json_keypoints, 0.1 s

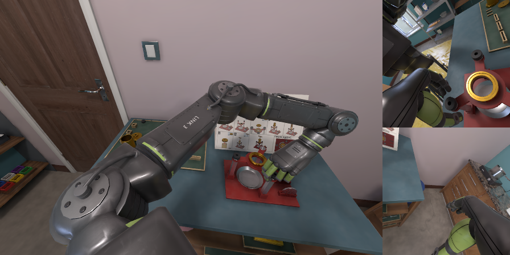R 425 -296 250, 0 0 -100, 100 0 0, 96, tips 15 -12 123, 21 106 124, 4 106 125, -13 107 122, -28 104 102. L 468 114 157, 0 0 -100, 96 -29 0, 46, tips 23 -9 125, 23 -70 125, 7 -70 125, -10 -40 66, -21 -39 60. Base. Head 51 38. Camera 81 65 574, 49 61 -62, 77 -63 0
{"right": {"points": [425.8, -295.8, 370.0, 367.3, -295.6, 250.2, 483.3, -295.6, 249.8], "thumb": [15.0, -12.0, 123.1], "index": [21.1, 105.6, 124.2], "middle": [4.0, 106.3, 125.3], "ring": [-12.5, 106.7, 121.6], "little": [-28.1, 104.4, 102.2]}, "left": {"points": [468.2, 113.3, 276.9, 499.9, 104.4, 156.9, 436.8, 123.2, 156.9], "thumb": [23.2, -8.7, 124.6], "index": [23.3, -69.6, 125.1], "middle": [6.6, -69.5, 125.1], "ring": [-9.7, -40.0, 65.8], "little": [-21.4, -38.7, 59.6]}, "base": [0.0, 0.0, 0.000], "head": [0.886, 0.665]}

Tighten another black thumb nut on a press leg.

{"right": {"points": [422.3, -296.2, 371.2, 364.0, -295.9, 251.3, 480.0, -296.0, 251.0]}, "left": {"points": [467.4, 113.4, 284.3, 493.0, 117.6, 164.3, 441.5, 110.4, 164.3], "thumb": [18.1, -22.6, 124.0], "ring": [-9.8, -40.0, 65.4], "little": [-20.8, -38.9, 59.5]}, "base": [-0.7, 0.0, 0.000]}
